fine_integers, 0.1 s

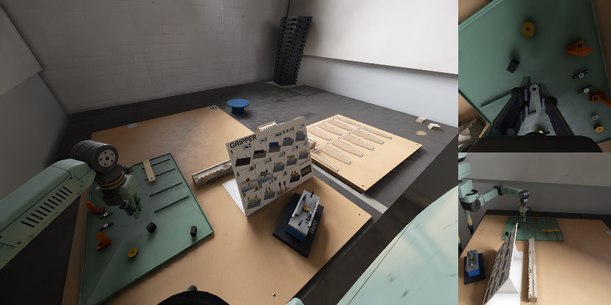R 656 83 89, 1 0 -100, 44 90 1, 15. Base. Camera 230 -44 579, 67 -41 -62, -52 -86 0
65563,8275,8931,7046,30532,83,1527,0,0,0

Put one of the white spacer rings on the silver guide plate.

62328,3827,9853,6672,30730,13,724,4,3,0
